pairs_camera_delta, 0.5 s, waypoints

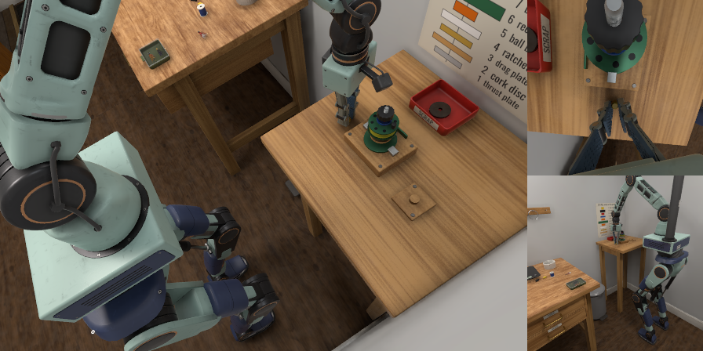R 190 -140 756, 19 45 87, -60 76 -26, 14. Base. Camera 1479, -19 -45 -87

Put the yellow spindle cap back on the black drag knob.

position x=-14 y=-46 z=-122 grip=-14 | base forward=+0 left=+0 turn_left=+0.0
